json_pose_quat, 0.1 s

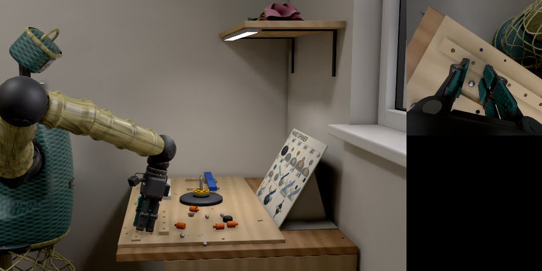R 500 -322 39, -24 -9 -97, -35 94 0, 30. Camera 696 -1839 519, -1 99 -14, 100 1 -1
{"arm": {"position": [0.500, -0.322, 0.039], "rotation": [0.127, 0.174, -0.976, 0.024], "gripper": 0.030}}

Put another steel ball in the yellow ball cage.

{"arm": {"position": [0.500, -0.322, 0.038], "gripper": 0.010}}
